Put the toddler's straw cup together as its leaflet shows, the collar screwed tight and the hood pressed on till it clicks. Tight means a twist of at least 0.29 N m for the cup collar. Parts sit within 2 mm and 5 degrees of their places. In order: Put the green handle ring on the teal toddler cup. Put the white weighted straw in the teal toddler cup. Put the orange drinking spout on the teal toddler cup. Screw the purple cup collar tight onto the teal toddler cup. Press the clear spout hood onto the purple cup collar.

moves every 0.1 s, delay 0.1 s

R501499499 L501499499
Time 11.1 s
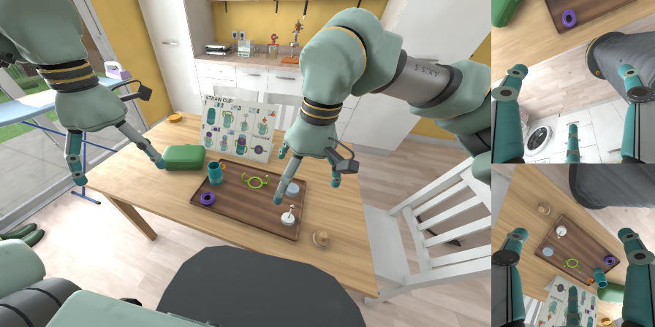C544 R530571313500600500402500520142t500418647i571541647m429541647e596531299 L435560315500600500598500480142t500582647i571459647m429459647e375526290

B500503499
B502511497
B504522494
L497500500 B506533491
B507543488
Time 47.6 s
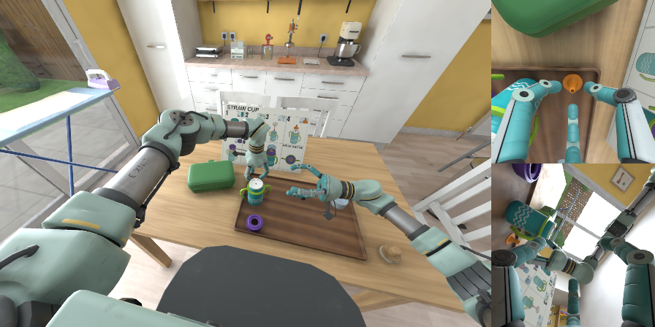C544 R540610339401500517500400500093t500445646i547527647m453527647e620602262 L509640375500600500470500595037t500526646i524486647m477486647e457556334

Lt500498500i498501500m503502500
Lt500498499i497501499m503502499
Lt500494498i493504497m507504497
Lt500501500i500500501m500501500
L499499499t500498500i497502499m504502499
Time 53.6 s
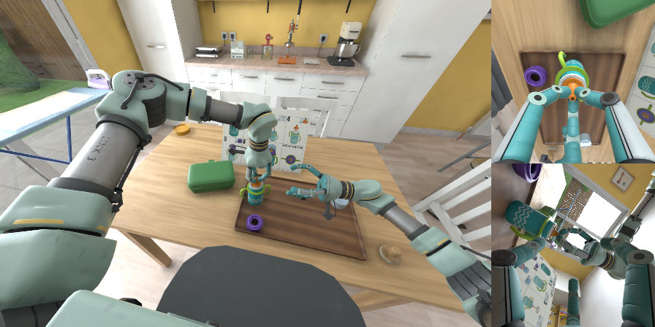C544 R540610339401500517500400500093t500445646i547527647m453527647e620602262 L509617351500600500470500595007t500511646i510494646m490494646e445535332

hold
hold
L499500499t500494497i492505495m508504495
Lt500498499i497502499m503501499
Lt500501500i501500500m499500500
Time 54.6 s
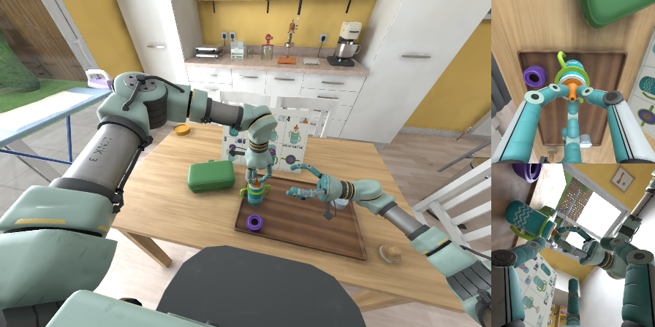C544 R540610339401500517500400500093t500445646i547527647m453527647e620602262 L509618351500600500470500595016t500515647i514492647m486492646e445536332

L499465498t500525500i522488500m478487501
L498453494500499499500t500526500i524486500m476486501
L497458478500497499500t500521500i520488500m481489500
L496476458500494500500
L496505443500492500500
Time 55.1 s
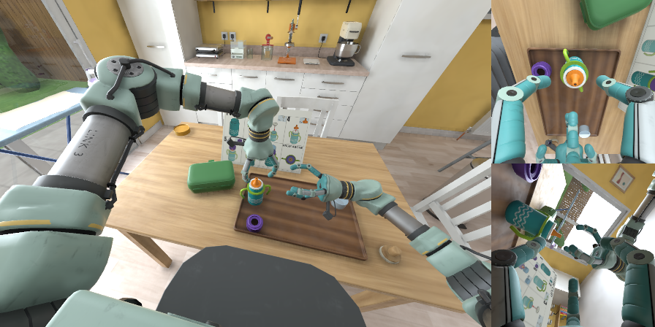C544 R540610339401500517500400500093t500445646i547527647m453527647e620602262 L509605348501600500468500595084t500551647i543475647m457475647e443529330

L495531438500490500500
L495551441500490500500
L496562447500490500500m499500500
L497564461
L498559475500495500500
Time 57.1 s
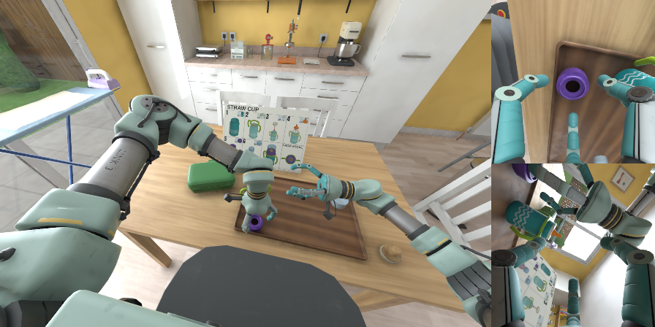C544 R540609339401500517500400500093t500445646i547527647m453527647e620601263 L508639323500600500454500589083t500549647i543475647m458476646e445547334

L499521498t500495500i496502500m504502500
L499511499500500500500t500495500i496502500m505502500
Lt500495500i496503500m504502500
Lt500495500i496503500m504502500
Lt500495500i496503500m504502500
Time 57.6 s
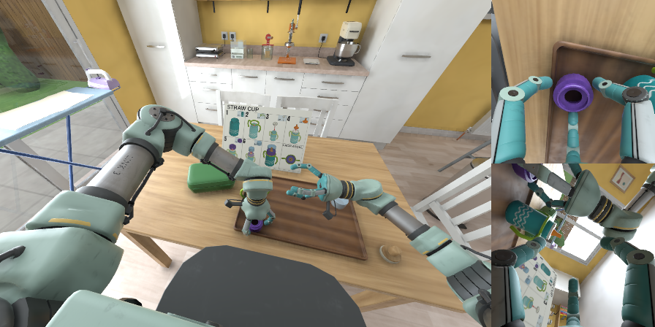C544 R540609339401500517500400500093t500445646i547527647m453527647e620601262 L507645323500600500454500589069t500541647i538478647m463479647e446553334

Lt500495500i495503500m504502500
Lt500494500m504503500
Lt500499500i499500500m501501500
Lt500490497i486508496m512508496
Lt500480493i473516490m525515490
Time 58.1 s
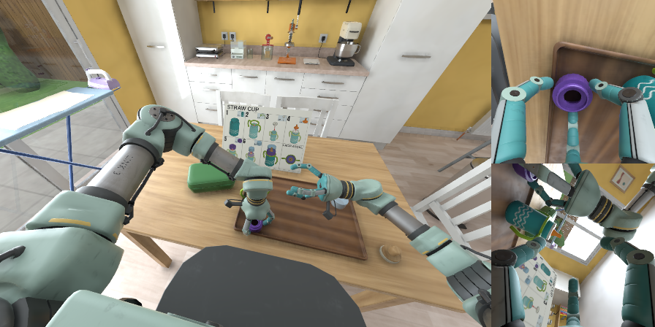C544 R540609340401500517500400500093t500445646i547527647m453527647e620601263 L507645323500600500454500589063t500537647i537479647m467480647e446553334

Lt500472488i463521482m534520483
Lt500473489m532518484
Li464522482
Lt500475490m533517484
Li464523482
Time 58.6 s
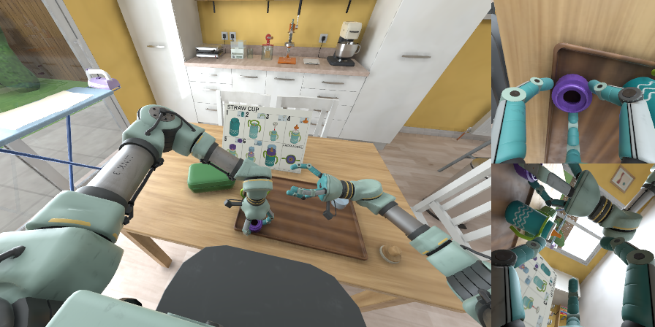C544 R540609340401500517500400500093t500445646i547527647m453527647e620601263 L507645323500600500453500588059t500534646i536478647m468482646e446553334

L501499499
L501493499
L501485499
L501468500500499500500
L499453501500494500500i471519486m533518484
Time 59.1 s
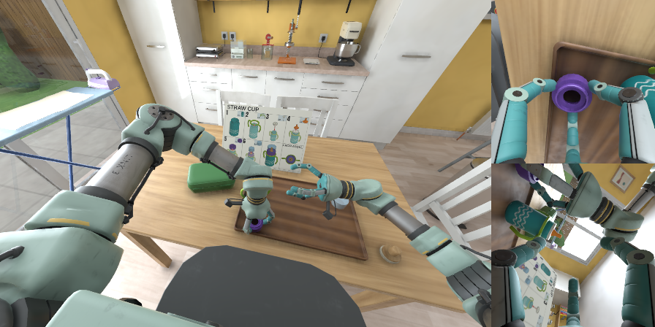C544 R540609339401500517500400500093t500445646i547527647m453527647e620601262 L508643323500600500453500588055t500534646i532481646m469481646e446553334

L499438507500477500500
L499429514500459500500e486459495
L499427525500443500500
L500429535500433500500i469518485m531519484
L500433543500428500500
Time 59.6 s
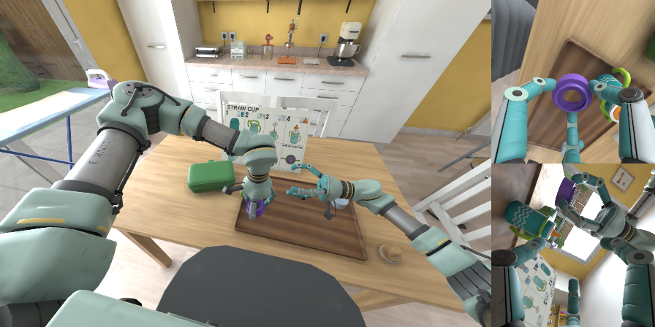C544 R540610339401500517500400500093t500445646i547527647m453527647e620602263 L508621328500600501422500562055t500534646i533482646m470480646e442540333

L500438548500427500500
L500448553500429500500
L500463553500434500500
L499489541500451499500i469518486m531520484
L499513525500470499500
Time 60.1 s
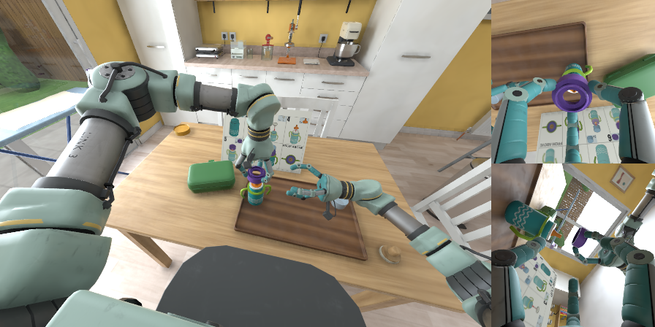C544 R540610339401500517500400500093t500445646i547527647m453527647e620602263 L508601347500600500403500476055t500534646i532482646m470481646e440531331

L499523511500486500500
L499521504
L499512500501498500500
hold
hold
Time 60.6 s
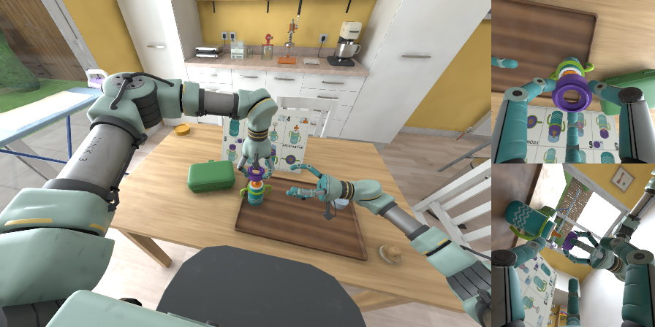C544 R540610339401500517500400500093t500445646i547527647m453527647e620602262 L508607351500600500409500458055t500534646i532481646m469481646e441536332

Lm530521484
hold
hold
hold
L499499499
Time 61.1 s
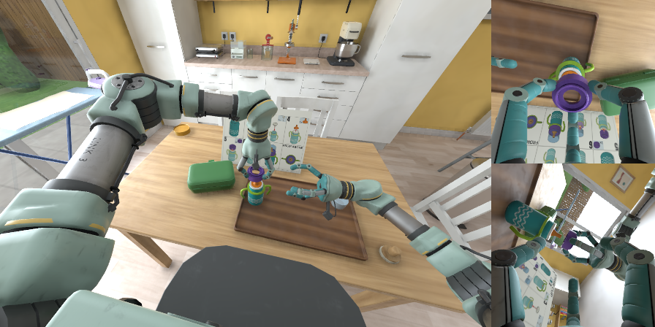C544 R540610339401500517500400500093t500445646i547527647m453527647e620602262 L508608351500600500409500458055t500534646i532481646m469482646e441536332

hold
hold
L501507498t500480493i477514490m524517489
L503515498500499500500t500485495i483510494m518514493
L504526497500498500500t500489497i487508496m513511495
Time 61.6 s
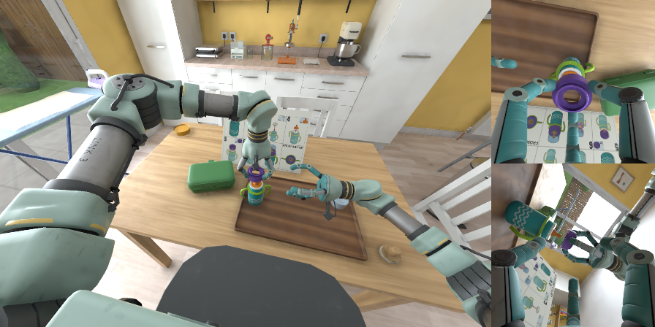C544 R540610339401500517500400500093t500445646i547527647m453527647e620602262 L508608351500600500409500458056t500534646i532481646m469482646e441536332

L502532498t500491498i491506498m510509497
L501528498500498500500t500492498i493505498m509508497
L499520499t500493499i495504499m507506498
L499510499t500494499i496503499m506506498
Li497503500m505505499
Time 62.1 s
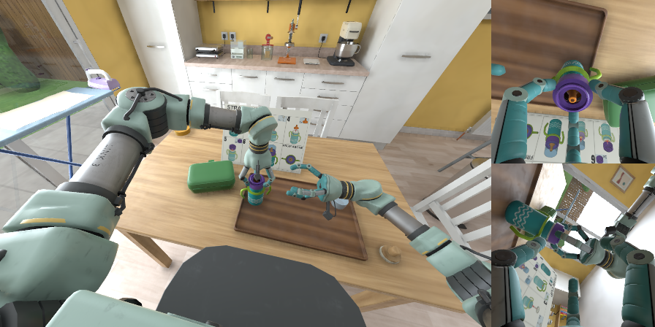C544 R540610339401500517500400500093t500445646i547527647m453527647e620602262 L509618351500600500410500456058t500536647i533481646m468482646e443543333

Lt500495499i498502500
Lm505504499
Li498502499
Lm504504499
Li499501500
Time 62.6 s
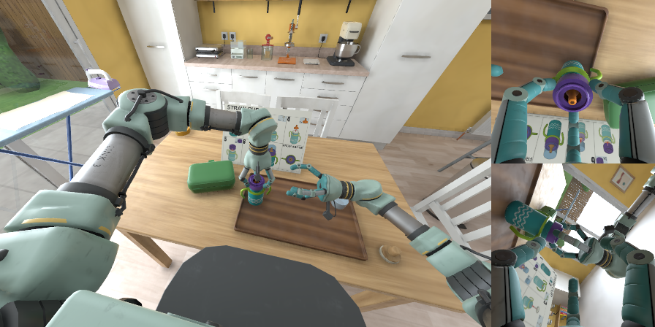C544 R540610339401500517500400500093t500445646i547527647m453527647e620602262 L509619351500600500411500455058t500536647i533481646m468482646e443544333

L499501499
L499503499t500496499
L499505499t500495499
L499505499m504504499
L499504499
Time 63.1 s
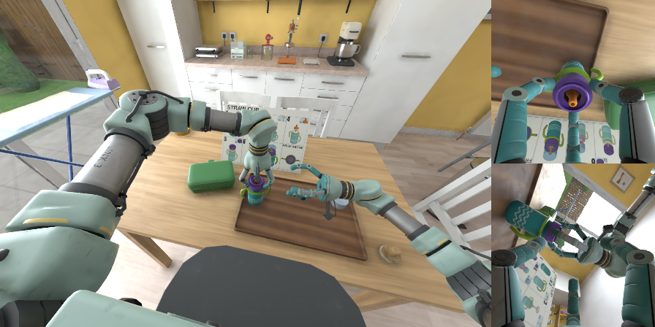C544 R540610339401500517500400500093t500445646i547527647m453527647e620602262 L509620351500600500411500455059t500536647i534481647m468482646e443544334

hold
hold
hold
L499502499
L499504499
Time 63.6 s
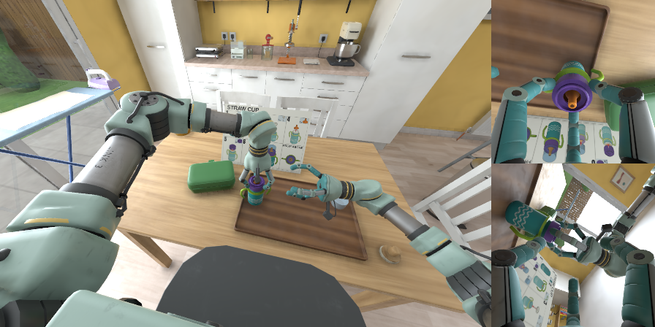C544 R540610339401500517500400500093t500445646i547527647m453527647e620602262 L509621351500600500411500455059t500536647i534481647m467482646e443545334

hold
hold
hold
Lt500494498i494504498m507505498
L499503499t500485495i483511494m518511494
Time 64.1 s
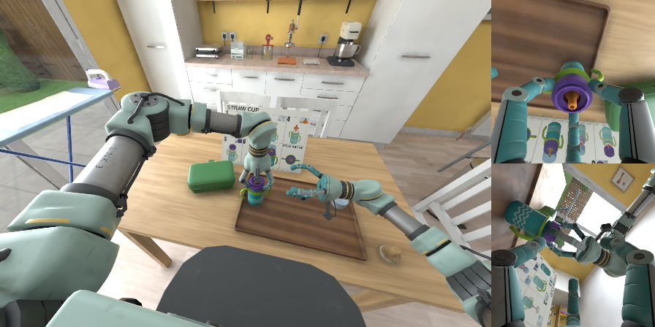C544 R540610340401500517500400500093t500445646i547527647m453527647e620602263 L509622351500600500411500455058t500535646i534481647m468483646e443545334

Lt500476491i472517488m529517487
L499503499500502500500t500474489i469518485m532518484
L499503499500513500500t500474490i469518486
L499503499500528500500
L499503499500546500500
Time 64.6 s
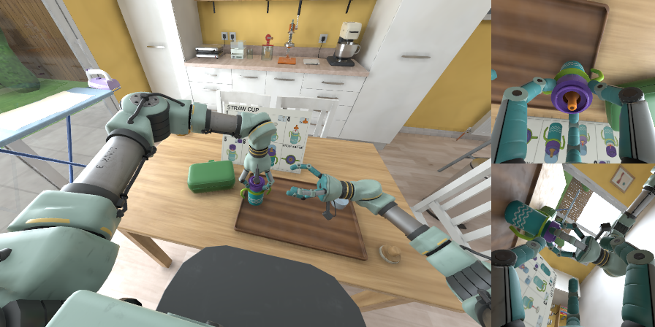C544 R540610340401500517500400500093t500445646i547527647m453527647e620602263 L509622351500600500408500460055t500534645i533482646m469483645e443546334

L499503499499561500500
L499503499499570500500
L499503500499575500500
L500503499500576500500
L500503499500577500500
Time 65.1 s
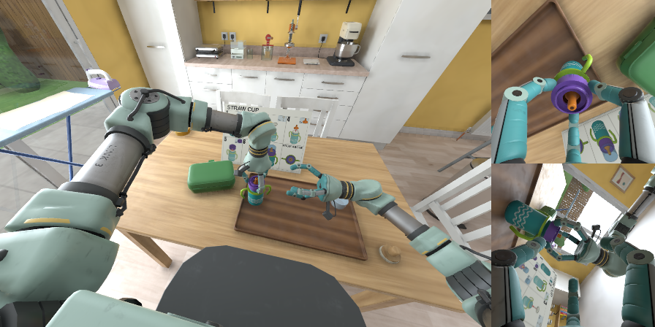C544 R540610340401500517500400500093t500445646i547527647m453527647e620602263 L509622351500600500407500537055t500534645i533482646m469483645e444543334

L500503499500577500500
L499503499500577500500
L499503499500577500500
L499503498500577500500
L499503498500577501500
